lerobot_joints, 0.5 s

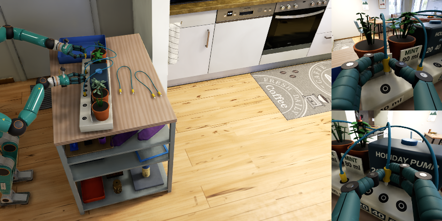R joints 71 21 -52 94 -15 -55 149, 651 95 135, 91 38 -17, 40 -91 11, 6, tips 0 -11 144, 12 12 146, -12 12 146. L joints 37 75 -26 99 -164 3 -36, 650 334 132, 90 -41 -15, -42 -90 -8, 6, tips 0 11 144, 12 -12 146, -12 -12 146. Torso joints 430. Base. Camera 882 -1432 1293, 13 70 -70, 99 -16 2
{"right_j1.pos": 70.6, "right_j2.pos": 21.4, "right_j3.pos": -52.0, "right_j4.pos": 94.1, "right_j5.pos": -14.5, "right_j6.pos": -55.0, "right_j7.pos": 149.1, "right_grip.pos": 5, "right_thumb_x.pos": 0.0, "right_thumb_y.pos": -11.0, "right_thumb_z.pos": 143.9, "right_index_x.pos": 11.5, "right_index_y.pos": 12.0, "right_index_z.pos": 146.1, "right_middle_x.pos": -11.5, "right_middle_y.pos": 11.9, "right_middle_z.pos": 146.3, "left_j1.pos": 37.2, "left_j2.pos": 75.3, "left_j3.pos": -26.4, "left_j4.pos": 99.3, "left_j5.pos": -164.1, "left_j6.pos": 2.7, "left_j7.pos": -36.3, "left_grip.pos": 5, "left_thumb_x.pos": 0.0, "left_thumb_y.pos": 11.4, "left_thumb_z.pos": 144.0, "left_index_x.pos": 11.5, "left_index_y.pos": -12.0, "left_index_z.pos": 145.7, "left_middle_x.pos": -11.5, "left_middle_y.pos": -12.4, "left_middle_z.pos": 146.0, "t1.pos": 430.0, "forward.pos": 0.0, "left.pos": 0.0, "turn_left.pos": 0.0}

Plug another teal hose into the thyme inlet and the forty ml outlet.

{"right_j1.pos": 62.2, "right_j2.pos": 16.7, "right_j3.pos": -48.4, "right_j4.pos": 89.5, "right_j5.pos": -29.1, "right_j6.pos": -44.1, "right_j7.pos": 149.7, "right_grip.pos": 0, "right_thumb_x.pos": 0.0, "right_thumb_y.pos": 9.0, "right_thumb_z.pos": 133.8, "right_index_x.pos": 11.5, "right_index_y.pos": -5.0, "right_index_z.pos": 139.1, "right_middle_x.pos": -11.5, "right_middle_y.pos": -6.1, "right_middle_z.pos": 138.3, "left_j1.pos": 32.5, "left_j2.pos": 67.6, "left_j3.pos": -21.4, "left_j4.pos": 94.7, "left_j5.pos": -165.0, "left_j6.pos": -3.8, "left_j7.pos": -44.8, "left_grip.pos": 0, "left_thumb_x.pos": 0.0, "left_thumb_y.pos": -8.7, "left_thumb_z.pos": 133.0, "left_index_x.pos": 11.5, "left_index_y.pos": 4.1, "left_index_z.pos": 138.5, "left_middle_x.pos": -11.5, "left_middle_y.pos": 4.5, "left_middle_z.pos": 138.1, "t1.pos": 430.0, "forward.pos": 0.0, "left.pos": -0.1, "turn_left.pos": 0.0}
